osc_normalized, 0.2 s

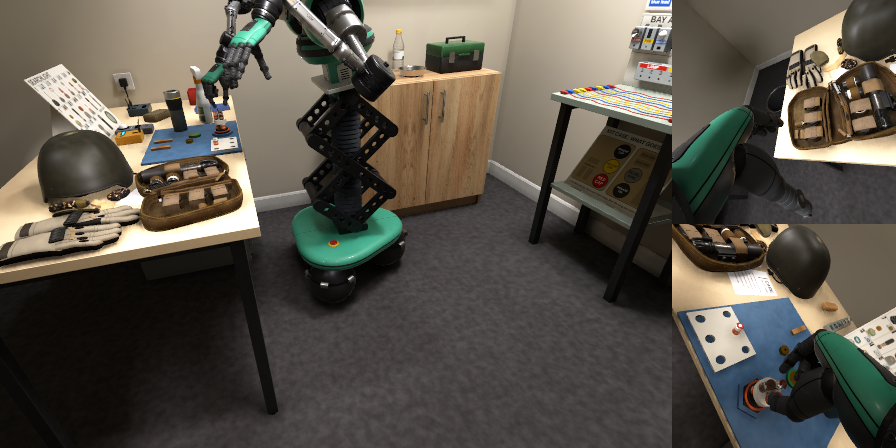R 449 3 879, 0 0 -100, 84 55 0, 17, tips 15 24 125, 15 68 125, 6 43 74, -10 41 66, -21 39 59. L 346 478 1032, 0 1 -100, -85 -53 -1, 96, tips 15 12 123, 21 -106 124, 4 -106 125, -12 -107 122, -28 -104 102. Base. Camera 388 1541 1207, -19 -84 -51, -97 25 -5

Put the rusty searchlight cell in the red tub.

[0.010, -0.003, -0.123, 0.000, 0.000, 0.000, 0.71, 0.000, -0.002, 0.000, -0.006, 0.011, 0.000, 0.000, 0.007, -0.001, 0.000, -0.007, 0.000, -0.002, 0.000, 0.006, 0.000, 0.000, 0.000, 0.000, 0.000, 0.000, -1.00, 0.000, 0.000, 0.000, 0.000, 0.000, 0.000, 0.000, 0.000, 0.000, 0.000, 0.000, 0.000, 0.000, 0.000, 0.000, 0.000, 0.000, 0.000]
